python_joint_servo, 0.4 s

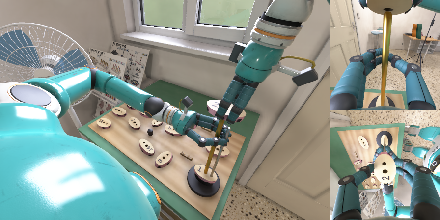R joints 122 53 -57 106 114 -100 -101, 408 -39 355, -2 13 -99, -99 -14 1, 43, tips 0 -31 146, 12 27 146, -12 31 146. L joints 74 67 -66 128 51 7 108, 409 -42 256, 16 -99 0, -99 -16 0, 5, tips 0 12 146, 12 -10 147, -12 -10 147. Torso joints 408. Base. Camera 118 -119 564, 55 55 -63, 71 -71 -1
right.servo_j([2.126, 0.924, -1.001, 1.848, 1.986, -1.750, -1.770])
right.gripper.move(0.043)
right.move_thumb(0.000, -0.031, 0.146)
right.move_index(0.012, 0.027, 0.146)
right.move_middle(-0.012, 0.031, 0.146)
left.servo_j([1.283, 1.163, -1.158, 2.239, 0.889, 0.123, 1.888])
left.gripper.move(0.005)
left.move_thumb(0.000, 0.012, 0.146)
left.move_index(0.012, -0.010, 0.147)
left.move_middle(-0.012, -0.010, 0.147)
torso.move(0.408)
base.move(0.000, 0.000, 0.000)

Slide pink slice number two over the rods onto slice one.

right.servo_j([2.111, 0.922, -1.007, 1.864, 1.969, -1.740, -1.765])
right.gripper.move(0.029)
right.move_thumb(0.000, -0.023, 0.143)
right.move_index(0.012, 0.022, 0.145)
right.move_middle(-0.012, 0.023, 0.145)
left.gripper.move(0.000)
left.move_thumb(0.000, 0.009, 0.144)
left.move_index(0.012, -0.008, 0.147)
left.move_middle(-0.012, -0.007, 0.146)
